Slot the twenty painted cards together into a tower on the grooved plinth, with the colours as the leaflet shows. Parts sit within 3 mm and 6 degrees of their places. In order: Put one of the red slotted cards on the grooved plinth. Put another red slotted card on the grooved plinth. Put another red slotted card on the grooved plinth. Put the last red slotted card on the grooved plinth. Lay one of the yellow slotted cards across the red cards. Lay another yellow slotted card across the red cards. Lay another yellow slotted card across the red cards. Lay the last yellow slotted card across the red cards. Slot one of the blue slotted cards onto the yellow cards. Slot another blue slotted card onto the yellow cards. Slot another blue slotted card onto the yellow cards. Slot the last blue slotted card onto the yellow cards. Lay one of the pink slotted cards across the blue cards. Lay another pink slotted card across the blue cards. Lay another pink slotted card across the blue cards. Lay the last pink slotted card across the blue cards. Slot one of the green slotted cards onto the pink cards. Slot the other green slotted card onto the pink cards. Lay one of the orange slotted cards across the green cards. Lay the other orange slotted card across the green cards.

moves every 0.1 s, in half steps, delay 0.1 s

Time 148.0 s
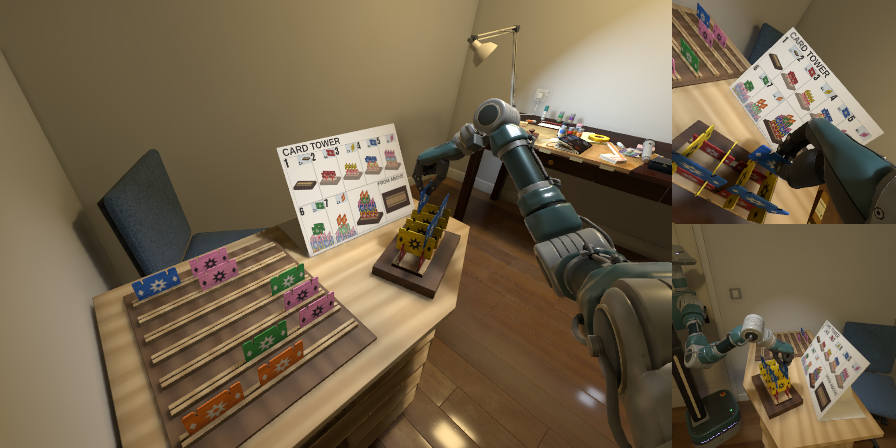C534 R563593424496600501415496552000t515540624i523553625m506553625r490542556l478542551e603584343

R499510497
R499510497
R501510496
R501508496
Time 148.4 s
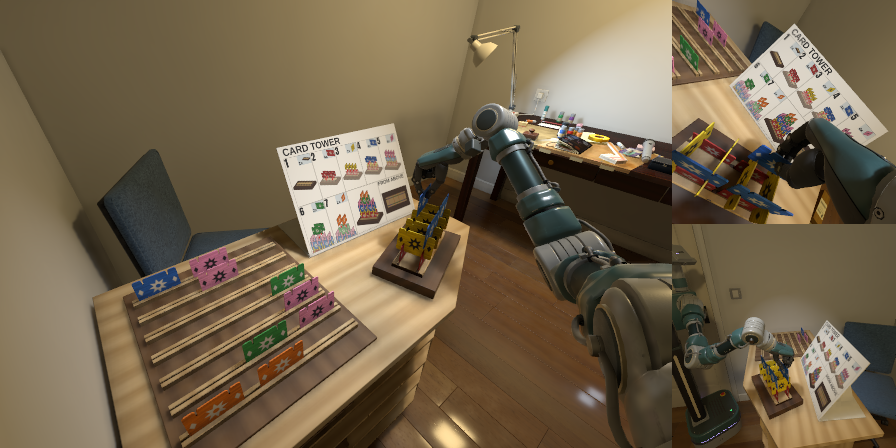C534 R563595424496600501415496552000t515540624i523553625m506553625r490542556l478542551e603585343

R501508498
R499510497
R501510496
R501508496
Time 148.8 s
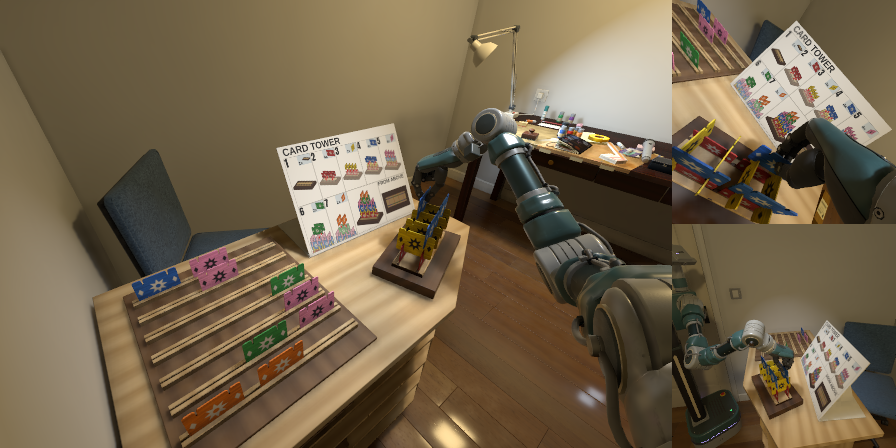C534 R563598424496600501415496552000t515540624i523553625m506553625r490542556l478542551e603587342

R501506498
R499504497
hold
hold
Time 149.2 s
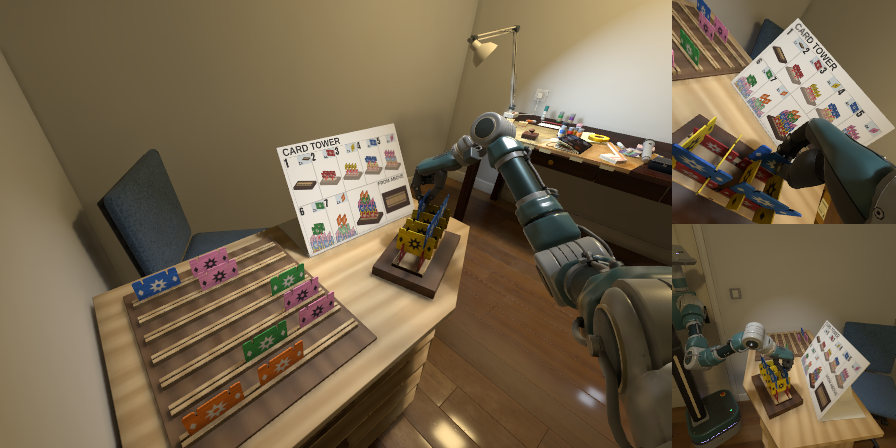C534 R563599424496600501415496552000t515540624i523553625m506553625r490542556l478542551e603587341

hold
Rt501506498i499497499m500497499
R501498498t500499500i500499500m500499500
R501496498i500501500m500501500
Rt500499500i500502500m500502500
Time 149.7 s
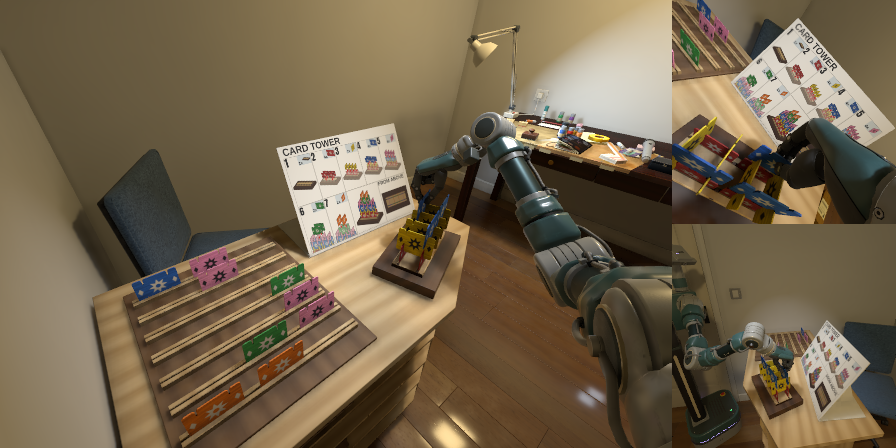C534 R563599424496600501415496552000t515539624i523553625m506553625r490542556l478542551e603587342

R499494497t500499500i500503500m500503500
Rt500498500i500503500m500503500
R499486497t500493500i500507500m500507500r500500503l500499503
R499474497r500499504
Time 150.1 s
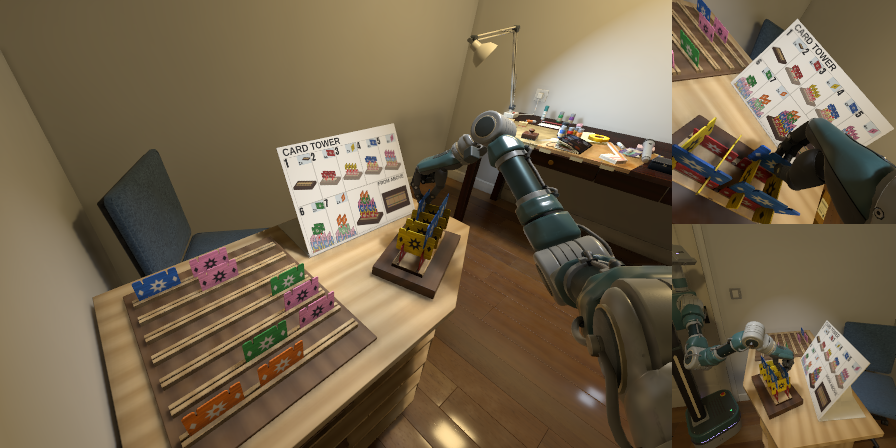C534 R563598424496600501415496552004t514537624i523556625m506556625r490542556l478542551e603586342

R497464497i500505500m500505500r500497505l501498506
R494460494r500499506
R480464489l500500503
R463474486500502500500r500501503l500500502
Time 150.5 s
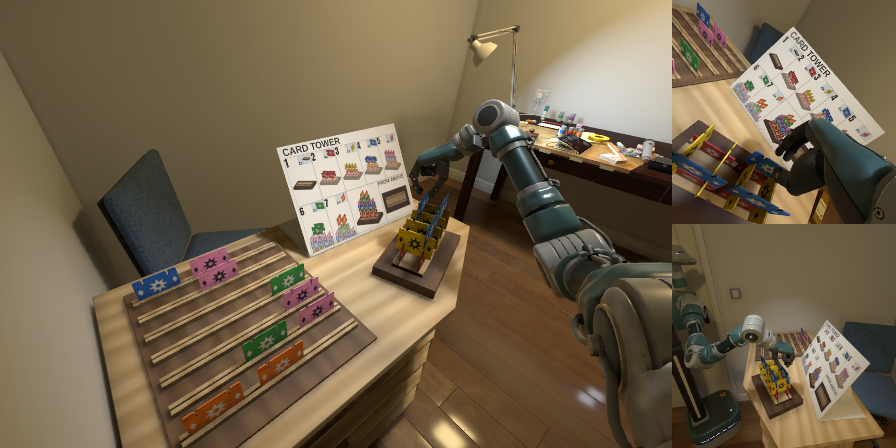C534 R562590423496600501415496552016t514531624i523562625m506562625r490540563l479539557e602583344

R442486479500504500500r500500502l500500502
R425498473500506500500
R411506469500506500500
R404512464500506500500
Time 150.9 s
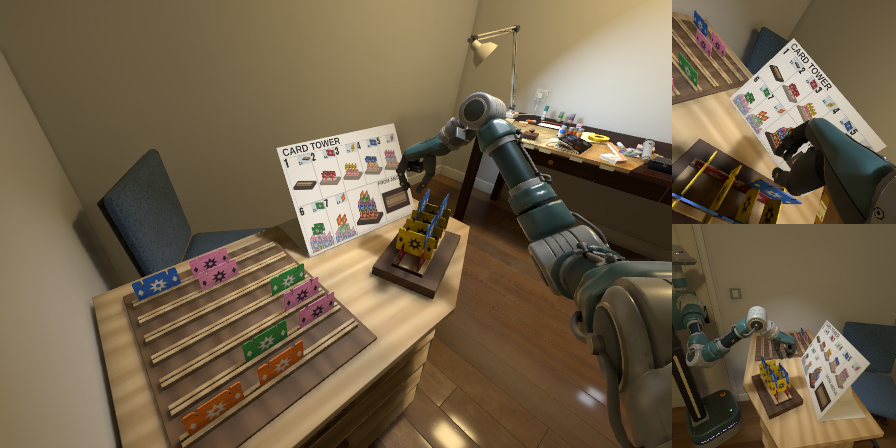C534 R548589419497600501417497555016t515531624i523562625m506562625r490540566l478539559e600584345

R401514463500506500500
R400514465500506500500
R400514465499506502500
R403516464499506502500
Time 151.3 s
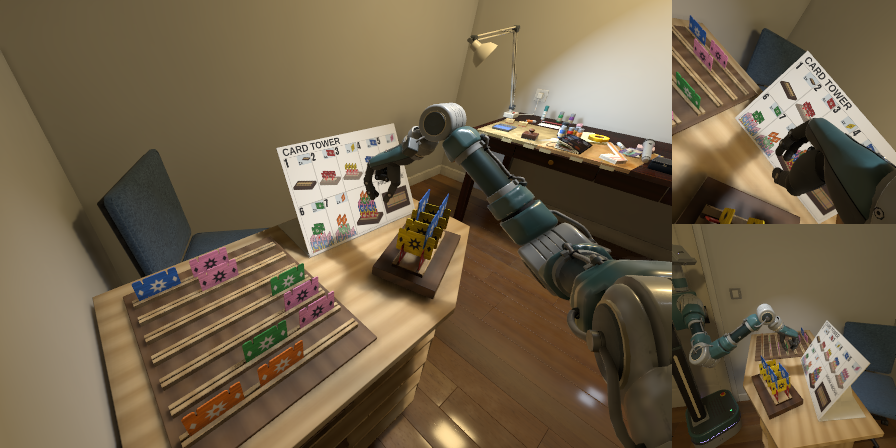C534 R529591412498600501419498558016t515531624i523562625m506562625r490540566l478539559e598584346

R403516464499506502500
R401516463500506500500
R401514463500506500500
R403514464499506502500
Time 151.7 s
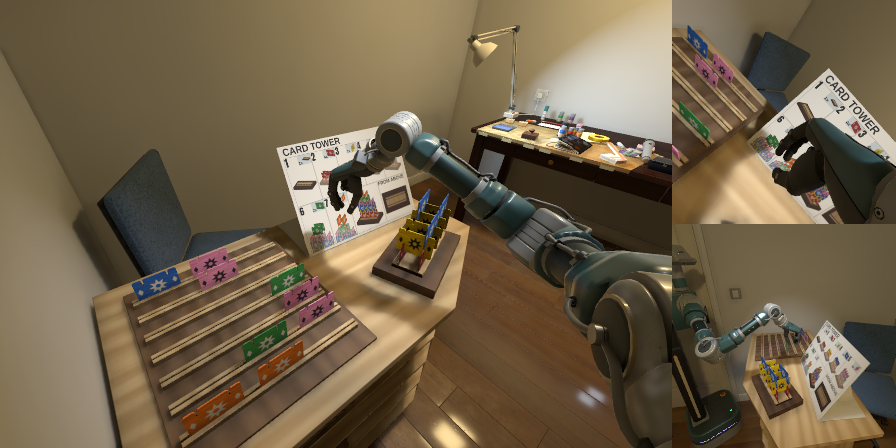C534 R507595405499600501422499562016t515531624i523562625m506562625r490540566l478539559e592578351

R404516466501506503500
R403514468501506503500
R401512467499506502500
R398514464499506502500
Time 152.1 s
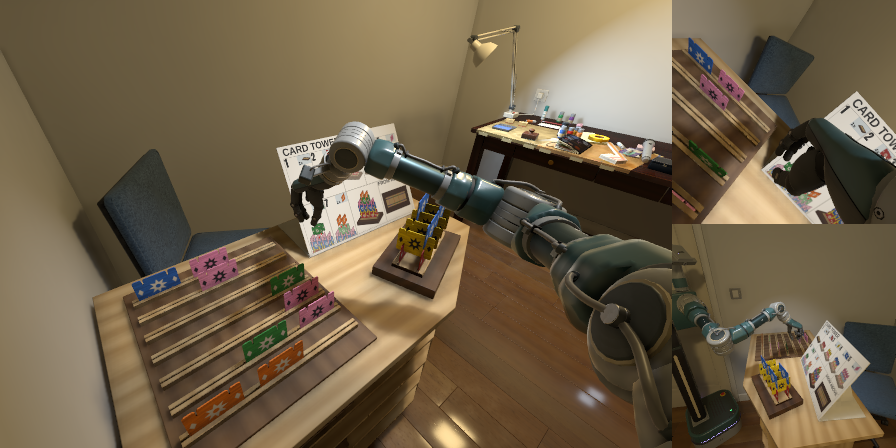C534 R486599398499600501425499566016t515531624i523562625m506562625r490540566l478539559e581573357

R399514462502506501500
R403514464502506501500
R402512465502506501500
R402514465500508500500
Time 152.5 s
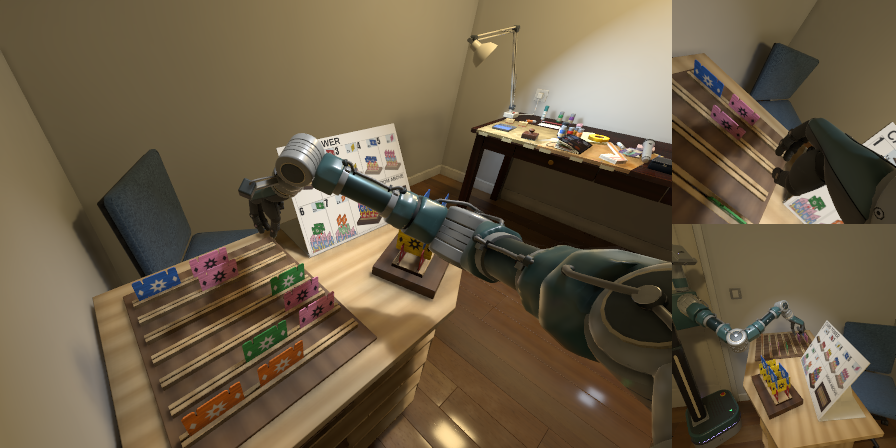C534 R460603390499600500428499569016t515531624i523562625m506562625r490540566l478539559e552583353

R403514464500508500500
R402514465502506501500
R402514465502506501500
R402514465502506501500
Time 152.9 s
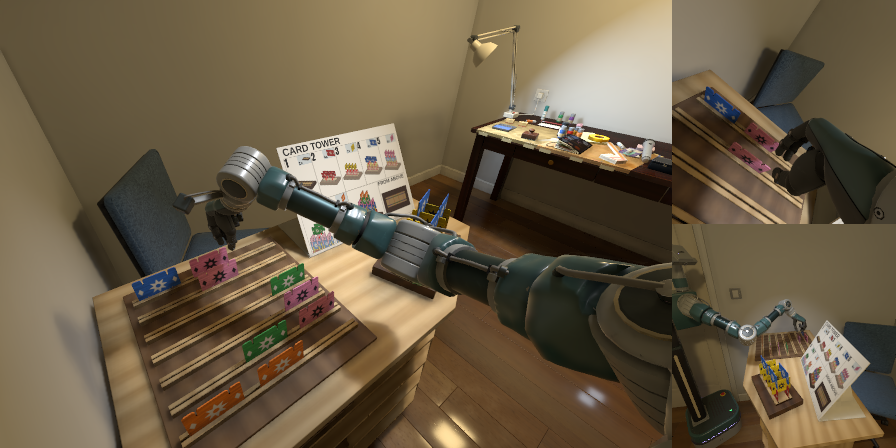C534 R441606384500600500431500573016t515531624i523562625m506562625r490540566l478539559e535584348

R404512466501506503500
R406514467501506503500
R415514470502506501500
R427512474500506500500
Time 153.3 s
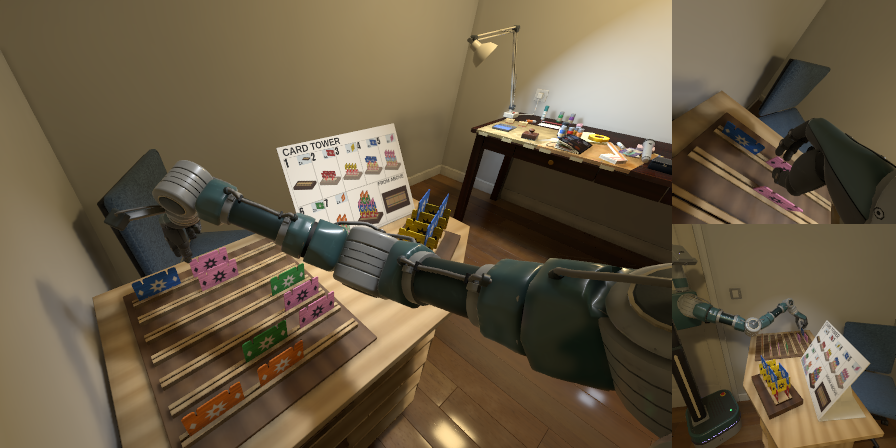C534 R420609377500600500435500576016t515531624i523562625m506562625r490540566l478539559e515581338

R446512480
R465512486501502503500
R481510494
R495506496
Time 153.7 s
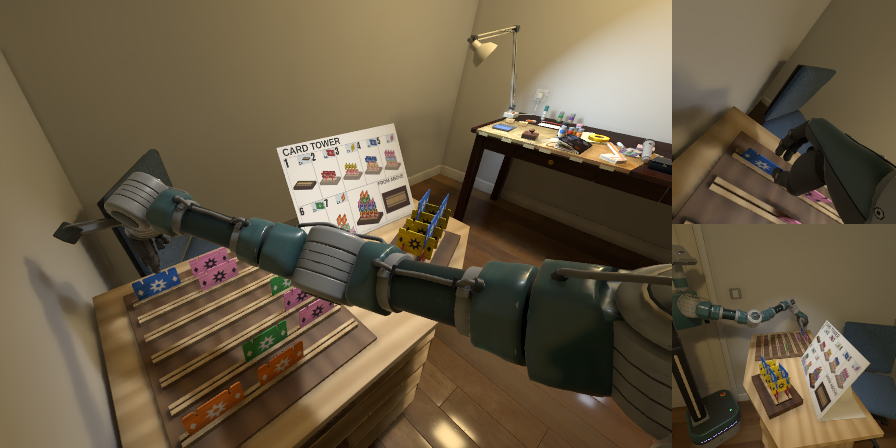C534 R406612372500600500437501578016t515531624i523562625m506562625r490540566l478539559e502574329

R501502498
R503502497
hold
hold
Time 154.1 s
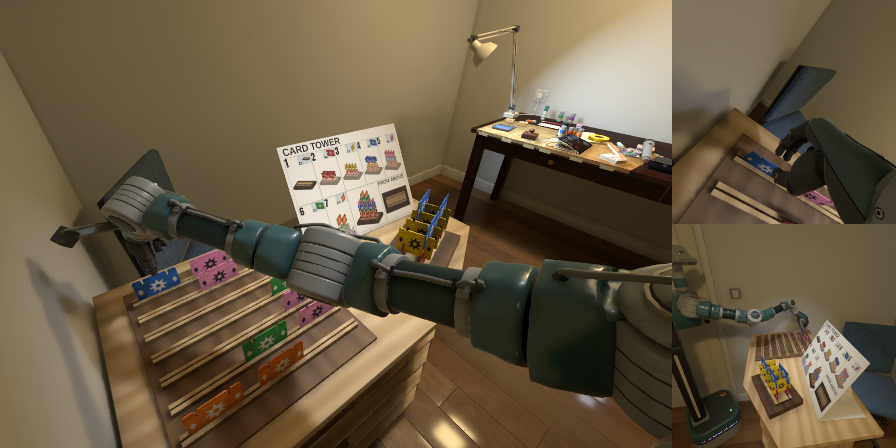C534 R405614372500600500437500578016t515531624i523562625m506562625r490540566l478539559e501574328

hold
R503504499500502500500
R501516498
R501526496t500504500i500495500m501495500
R503534497
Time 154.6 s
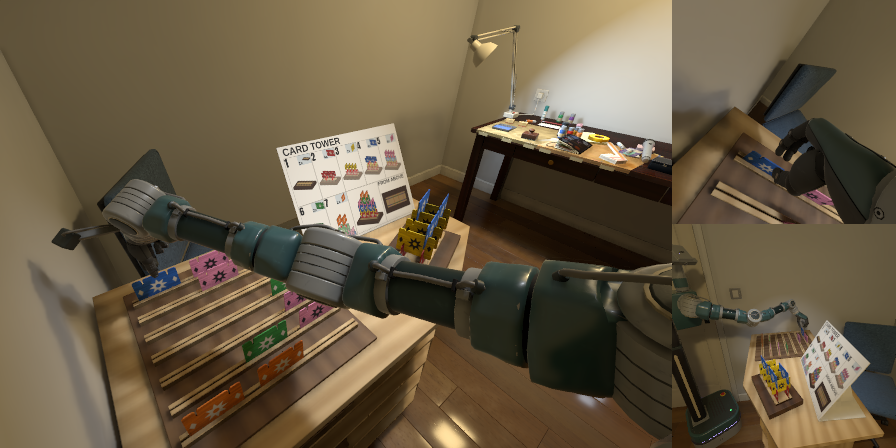C534 R405616372500600500438500578016t515531624i523562625m506562625r490540566l478539559e501574328

R503530497t500504500i500495500m500495500
R503522497t500504500i500495500m500495500
R501512496t500504500i500495500m500495500
R501504496t500504500i500495500m500495500
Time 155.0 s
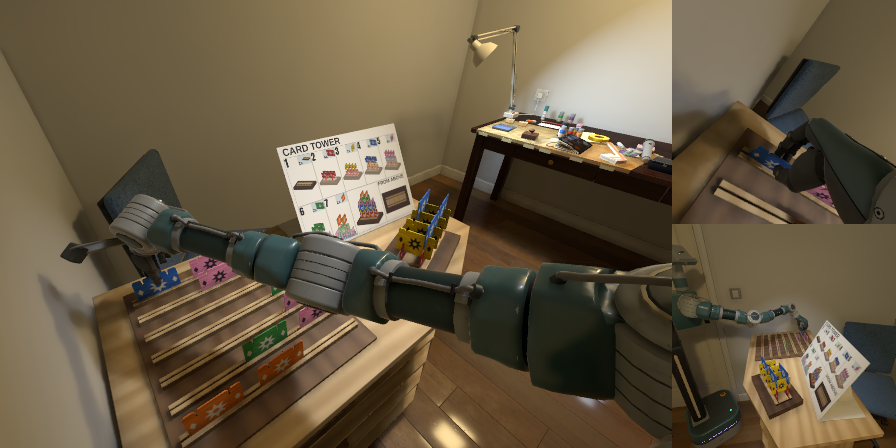C534 R405622372500600500438500578006t515536624i523557626m506556625r490540566l478539559e501576326

R503500497t500504500i500495500m500496500
Rt500501500i500499500m500499500
Rt501505498i499497498m500498498r500500499
R503500497t501510496i499495497m499496497r500500497l500500497
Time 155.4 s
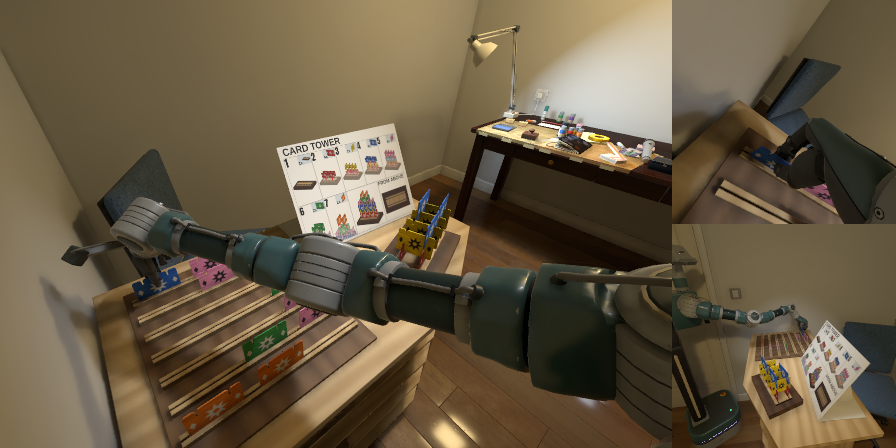C534 R405623372500600500438500578000t515538625i524552626m507553626r490540566l478539559e501576326

Rt502513495i499495497m499495497l501500497
Ri499496498r500500497
Rt502514496i499495498m500494498r500500497l501501498
R503490497l501501498
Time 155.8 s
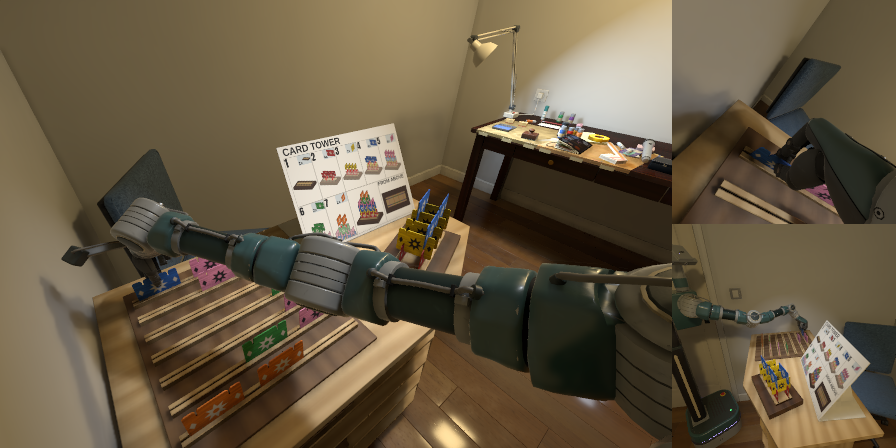C534 R405623372500600500438500578000t515538624i523550626m506551624r490540563l479539556e501576326

R503476497r500500497l500500498
R503456497i498495497r500500497l500500498
R506440496
R515438499r500501498l500501498
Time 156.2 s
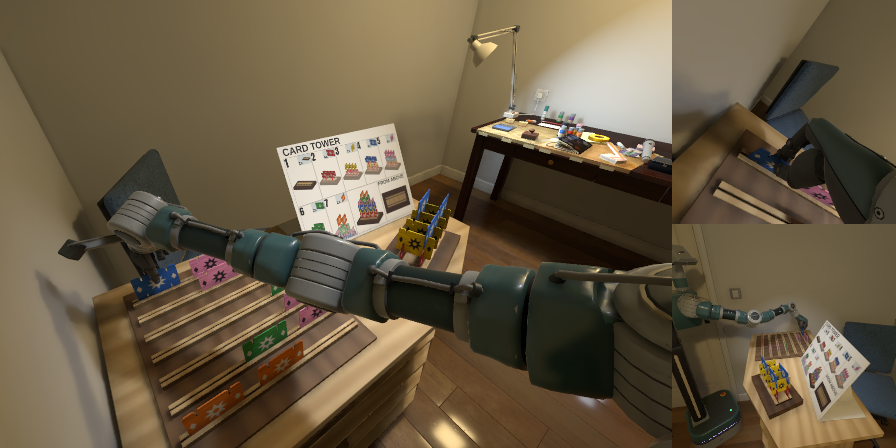C534 R405619372500600500438500578000t515538625i523549625m507551625r490540559l479540554e501575327

R528442503501498498500
R550448508
R572456511500496500500r499501499l500501499
R590466515499494502500
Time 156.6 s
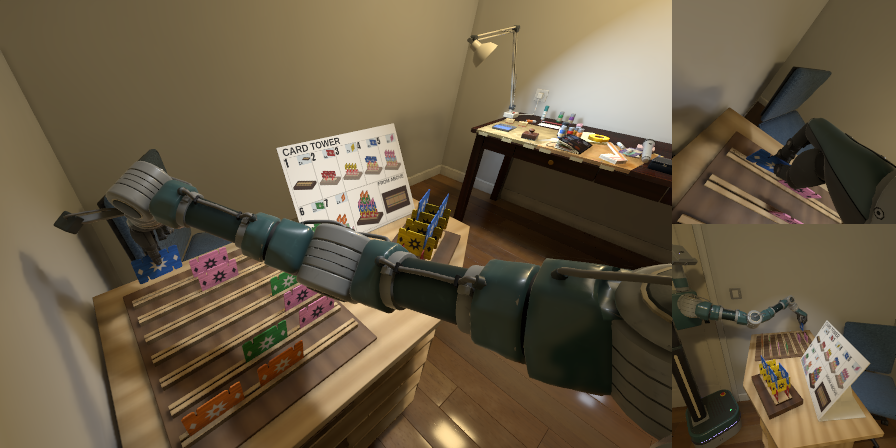C534 R411606373500600500437500578000t515538625i523549625m507551625r490541557l479541552e506576333

R599476518500492500500
R603482519500492500500r500501499
R606486518500492500500
R606486518498492499500
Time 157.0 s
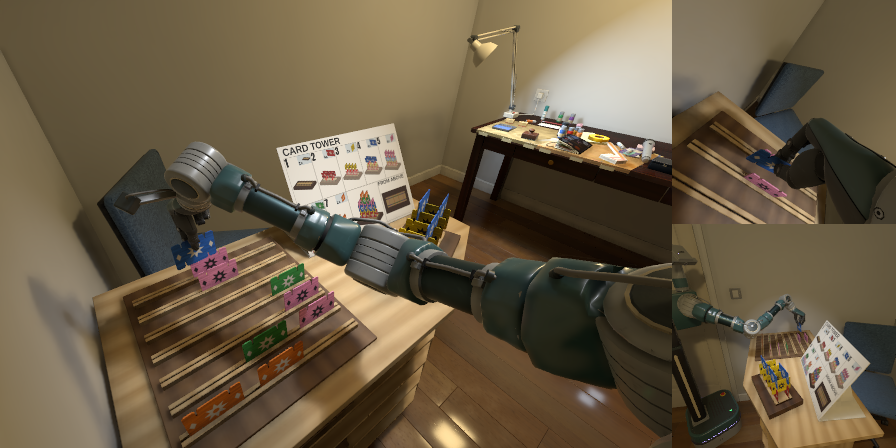C534 R434600378499600501433498574000t514538625i523549625m507551625r490542556l478542551e530585346

R605486520498492499500
R605486520500492500500
R607486521501494498500
R607486521500494500500
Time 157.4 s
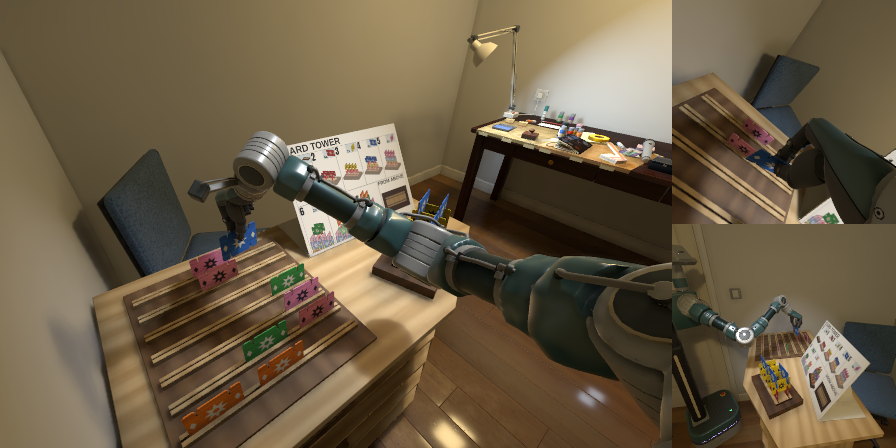C534 R454597382498600501429498570000t514538625i523549625m507551625r490542556l478542551e547586351

R605488520498492499500
R605486520498492499500
R605486520500494500500
R603484519500492500500
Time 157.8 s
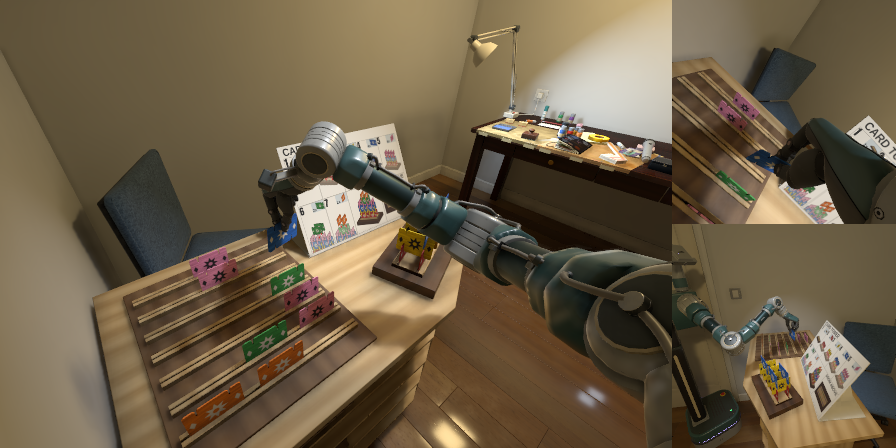C534 R480594388498600502425497566000t514538625i523549625m507551625r490542556l478542551e577579355

R603484519500492500500
R603484519500492500500
R605486520501494498500
R604486522501494498500
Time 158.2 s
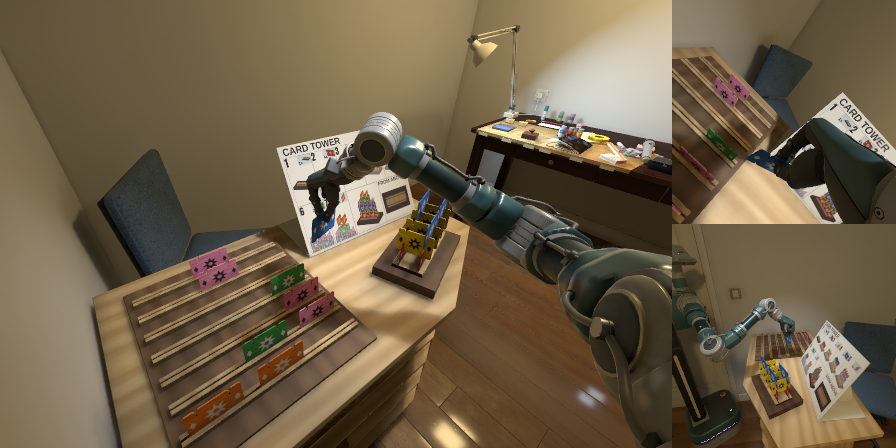C534 R500591392497600502422496562000t514538625i523549625m507551625r490542556l478542551e590580351

R604486522500494500500
R607486521500494500500
R607488521499494497500
R603492521499494497500
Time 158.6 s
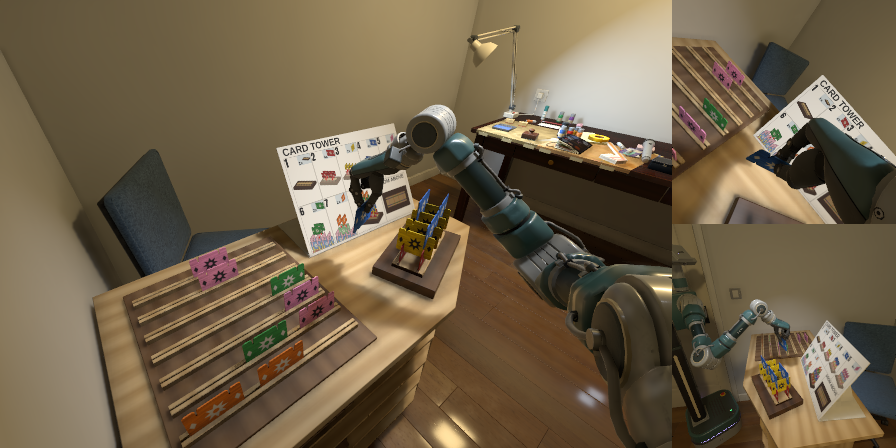C534 R526587398496600503418495558000t514538625i523549625m507551625r490542556l478542551e599590342

R595496519501494498500
R582502514500494500500
R566508511498496499500
R544514508499496497500
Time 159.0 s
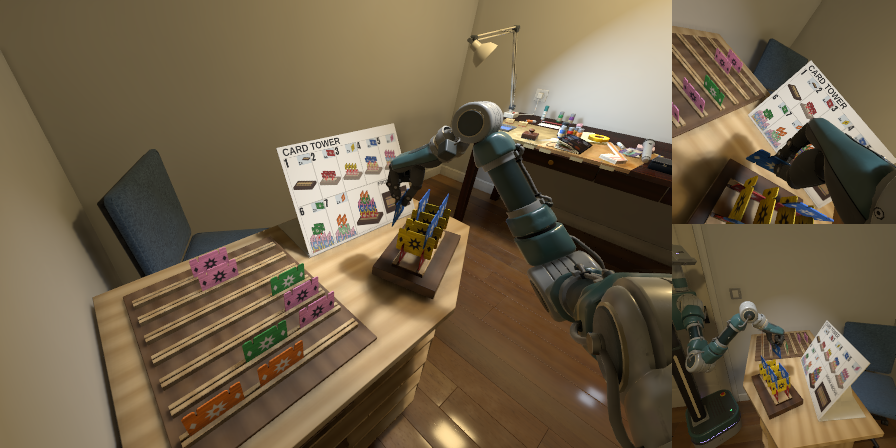C534 R545587402495600503416494554000t514538625i523549625m507551625r490542556l478542551e602594338

R522518503
R508514501500500500500
R503506499
hold
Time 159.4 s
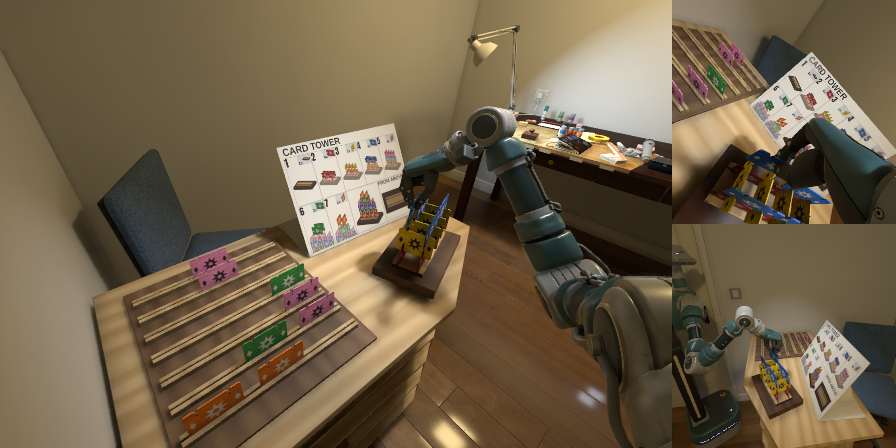C534 R550590403496600502415495553000t514538625i523549625m507551625r490542556l478542551e603595336

R499500497
hold
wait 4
R499498497501502498500
R499500497499508496500
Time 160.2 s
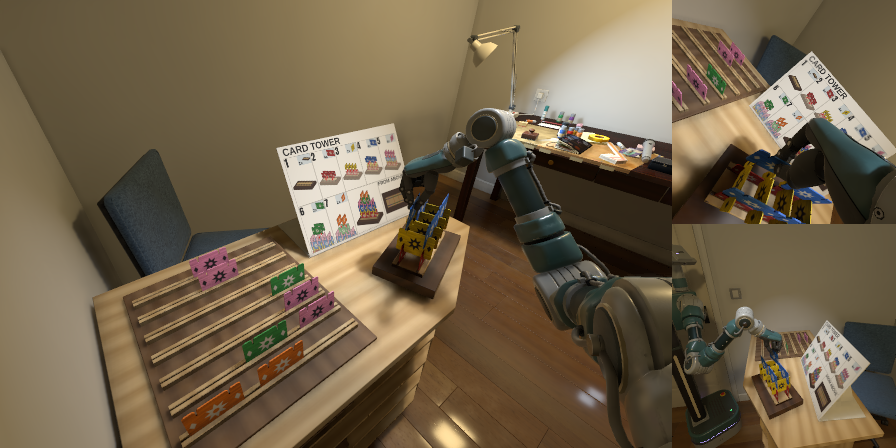C534 R550590403496600503416495553000t514538625i523549625m507551625r490542556l478542551e603595336

R497502497498510493500
R497502497498512493500
R499504497498510493500
R501506498
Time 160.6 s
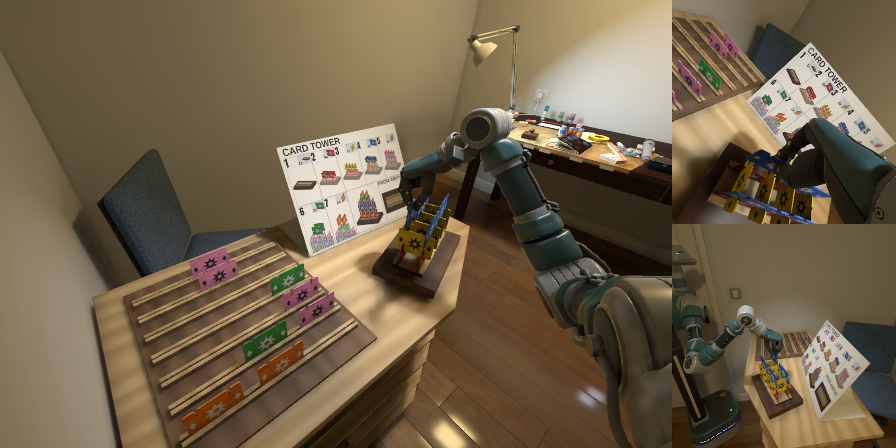C534 R549591403501600501420500559000t514538625i523549625m507551625r490542556l478542551e603594336

R499508497500500500500
R499510497
R501510498
R501510496
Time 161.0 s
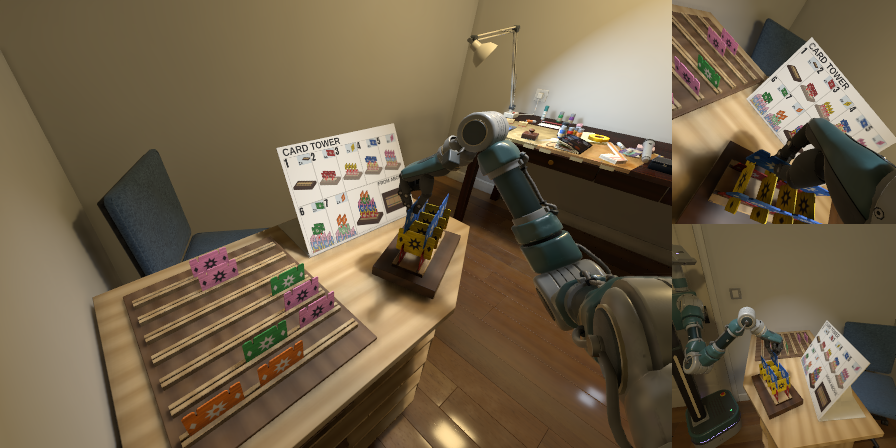C534 R549593403501600501420501560000t514538625i523549625m507551625r490542556l478542551e603595336

R499510496
R499510497
R501510498
R501510498
